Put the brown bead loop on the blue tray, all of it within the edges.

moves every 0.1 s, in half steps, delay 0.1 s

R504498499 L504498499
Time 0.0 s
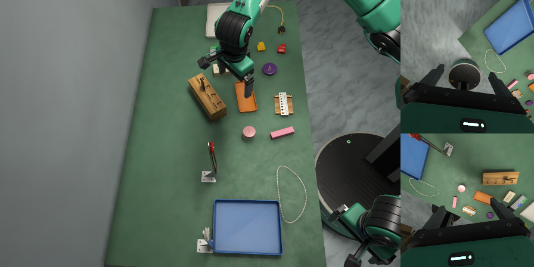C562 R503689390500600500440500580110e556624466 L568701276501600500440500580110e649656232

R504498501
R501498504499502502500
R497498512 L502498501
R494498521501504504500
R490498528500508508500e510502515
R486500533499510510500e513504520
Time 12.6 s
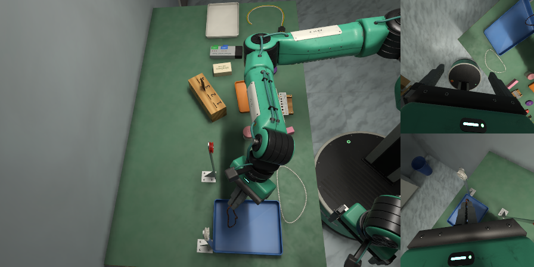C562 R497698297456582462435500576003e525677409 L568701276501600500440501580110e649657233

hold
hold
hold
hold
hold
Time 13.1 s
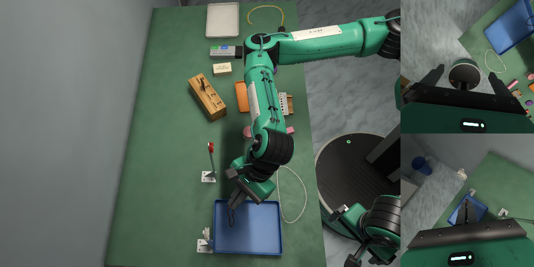C562 R497698297456582462435500576003e525677409 L568701276501600500440501580110e649657233

hold
hold
hold
hold
hold
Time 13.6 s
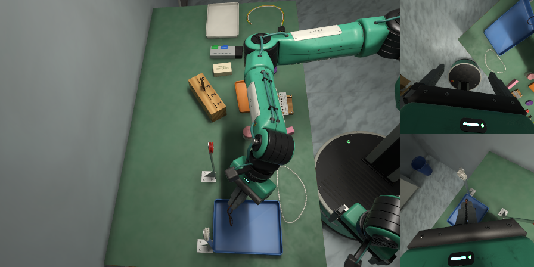C562 R497698297456582462435500576003e525677409 L568701276501600500440501580110e649657233

hold
hold
hold
hold
hold
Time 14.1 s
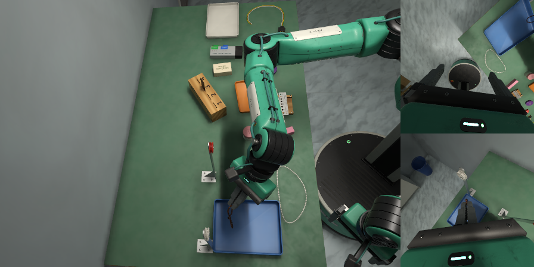C562 R497698297456582462435500576003e525677409 L568701276501600500440501580110e649657233

hold
hold
hold
hold
hold
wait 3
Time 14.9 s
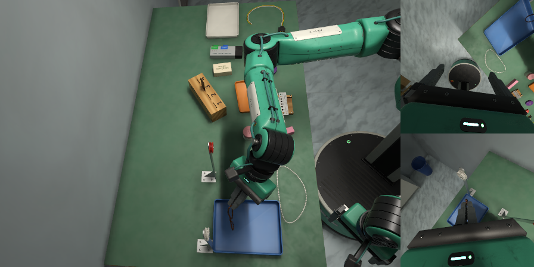C562 R497698297456582462435500576003e525677409 L568701276501600500440501580110e649657233

hold
hold
hold
hold
hold
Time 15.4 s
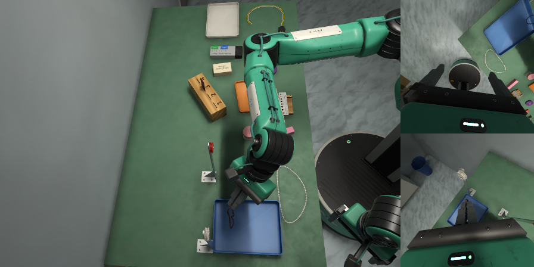C562 R497698297456582462435500576003e525677409 L568701276501600500440501580110e649657233

hold
hold
hold
hold
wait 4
R504518501502502499500
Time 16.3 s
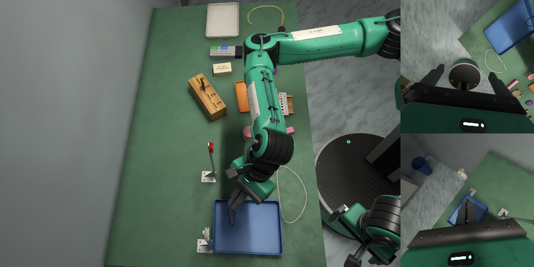C562 R497698297456582462435500576003e525677409 L568701276501600500440501580110e649657233

R504540501503502497500
R504560501504500495500e501520498
R504568501504500495500
R504570499504500495500
R508572500506500495500
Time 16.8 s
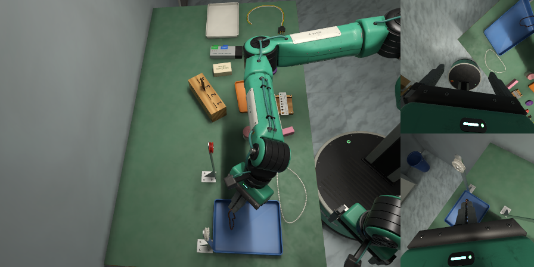C562 R497710298458584465435500576003e525681409 L568700276501600500440501580110e649656232

R513568498506500493500
R521564498506500493500
R532562499506500493500
R538558499504498495500
R542556498504500493500e505522491
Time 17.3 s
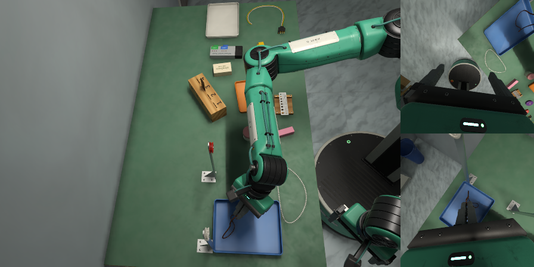C562 R502731297464588470435500576003e526691407 L568701276501600500440501580110e649656232

R544554498506500493500
R542554498506500493500
R540558499506500493500
R537558500506500493500
R535556500504500495500
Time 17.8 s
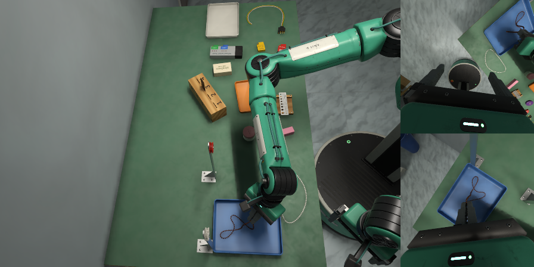C562 R512745297469591474435500576003e527696404 L568701276501600500440501580110e649656232

R535556500504500495500
R534556497506500495500e509524484
R532554497506500495500e507518481
R530550498504500495500
R525540501504500495500
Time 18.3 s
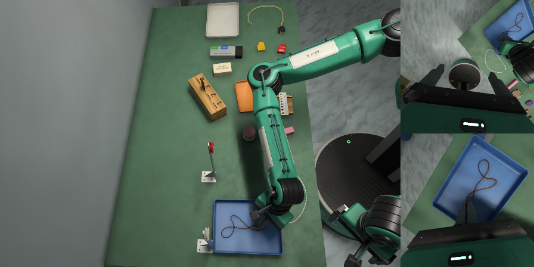C562 R522762296474594479435500576003e530704401 L568701276501600500440500580110e649656232

R518526501
R510510501
hold
hold
hold
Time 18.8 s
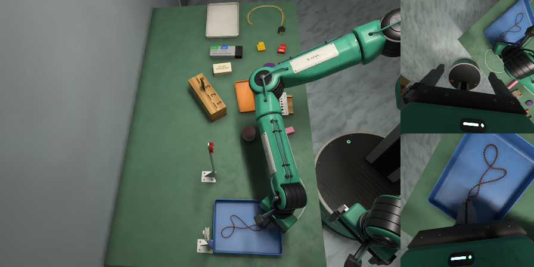C562 R525767296476595480435500576003e531706400 L568701276501600500440500580110e649656232

hold
R500498500
R499498502
hold
hold
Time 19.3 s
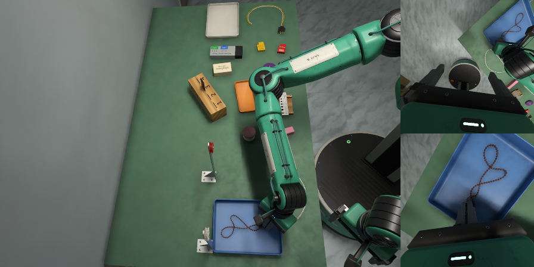C562 R525767296476595480435500576003e531706400 L568701276501600500440500580110e649656232

hold
hold
hold
hold
hold
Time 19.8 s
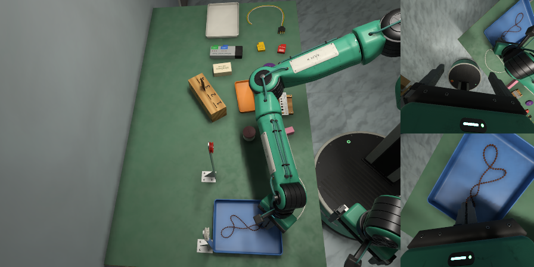C562 R525767296476595480435500576003e531706400 L568701276501600500440500580110e649656232

hold
hold
hold
hold
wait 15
R502496501500500500527
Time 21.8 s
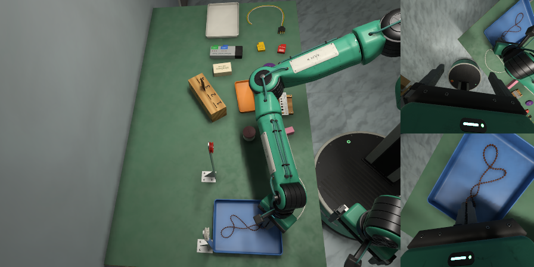C562 R525767296476595480435500576003e531706400 L568701276501600500440500580110e649656232

R502492501
R505474504
R510456509
R515436513
R518424516
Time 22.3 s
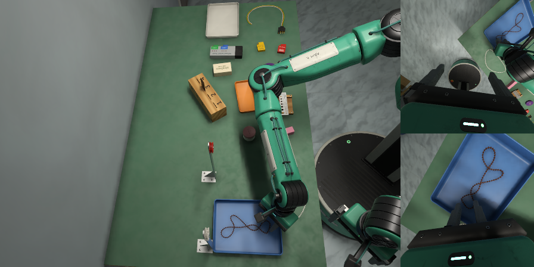C562 R525762297476595480435500576030e530704401 L568701276501600500440500580110e649656232

R518420516e490462507
R517424513
R516436511
R512452510
R507472506
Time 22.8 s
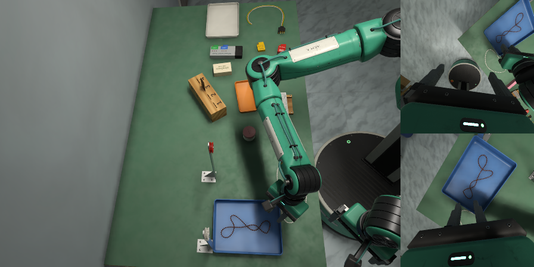C562 R530742301476595480435500576030e527695404 L568701276501600500440500580110e649656232

hold
hold
hold
hold
hold
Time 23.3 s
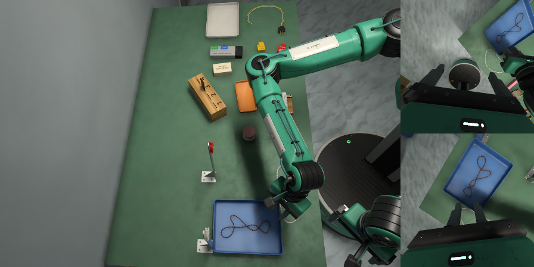C562 R530740301476595480435500576030e527694404 L568701276501600500440500580110e649656232

hold
hold
hold
hold
hold
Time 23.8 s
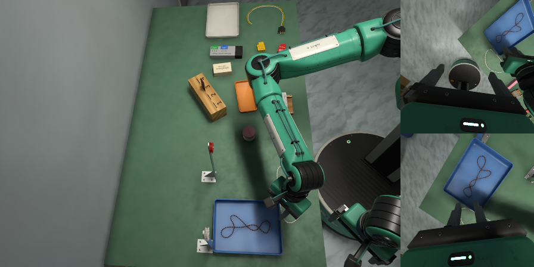C562 R530740301476595480435500576030e527694404 L568701276501600500440500580110e649656232

done
